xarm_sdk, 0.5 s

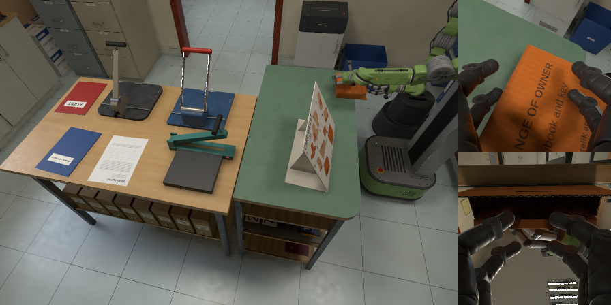R 430 8 44, 100 1 1, -1 100 -1, 36, tips 21 -28 144, 18 24 146, -18 24 147, -18 -25 146. L 576 -13 61, 19 -77 -61, -92 -36 16, 79, tips 18 48 147, 18 -47 147, -18 -46 146, -18 49 147. Base. Camera 882 1387 1075, 18 -58 -79, -97 -22 -6
right.set_servo_cartesian([430.0, 8.4, 43.9, -44.0, 89.1, -43.3])
right.set_gripper_position(245)
right.move_thumb(21.2, -28.4, 144.4)
right.move_index(18.4, 24.0, 146.0)
right.move_middle(-18.4, 24.2, 147.3)
right.move_ring(-18.4, -24.6, 146.4)
left.set_servo_cartesian([575.8, -13.2, 60.6, 165.0, -50.7, -57.0])
left.set_gripper_position(534)
left.move_thumb(18.4, 48.0, 146.6)
left.move_index(18.4, -47.2, 146.9)
left.move_middle(-18.4, -46.0, 146.1)
left.move_ring(-18.4, 49.3, 146.6)
base.move(0.0, 0.0, 0.0)

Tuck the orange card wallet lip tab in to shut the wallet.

right.set_servo_cartesian([415.8, 7.8, 35.1, -4.3, 86.9, -3.1])
right.set_gripper_position(223)
right.move_thumb(18.9, -24.6, 146.8)
right.move_index(18.4, 24.1, 146.0)
right.move_middle(-18.4, 24.6, 146.9)
right.move_ring(-18.4, -24.6, 146.5)
left.set_servo_cartesian([575.8, -13.5, 57.0, 165.8, -50.7, -57.5])
left.set_gripper_position(538)
left.move_thumb(18.9, 48.1, 146.6)
left.move_index(18.4, -47.4, 146.9)
left.move_middle(-18.4, -43.2, 147.1)
left.move_ring(-18.4, 42.5, 146.9)
